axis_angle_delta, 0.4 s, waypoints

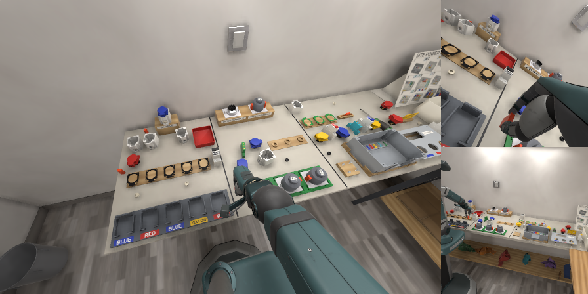R 55 405 133, -9 1 -100, 15 99 0, 6, tips 15 32 124, 16 61 126, 7 44 67. Base. Head 76 55. Camera -43 243 633, 14 56 -82, 97 -24 0

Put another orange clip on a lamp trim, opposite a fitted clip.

position: 0.0 0.0 0.0; rotation: -0.02 -0.79 -0.61 0.1; gripper: 0.0; thumb: 0.1 0.6 -0.1; index: 0.1 -0.5 -0.1; middle: 0.0 0.0 0.0
base: 10.7 0.0 0.0
